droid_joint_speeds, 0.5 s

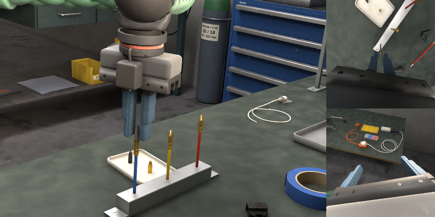R joints 76 30 -45 97 -99 77 -18, 869 -27 1157, 38 68 -63, 92 -31 22, 110. L joints -32 92 39 92 92 -96 -17, 622 792 938, 0 0 -100, 35 94 -1, 16. Torso joints 532. Camera 1296 868 1220, -94 -5 -34, -8 99 6

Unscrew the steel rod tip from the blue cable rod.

[0.00, 0.00, 0.00, 0.00, 0.00, 0.00, 0.00, 0.00, 0.08, 0.00, -0.09, 0.01, -0.01, 0.00, -2.07, 0.85, 0.000]
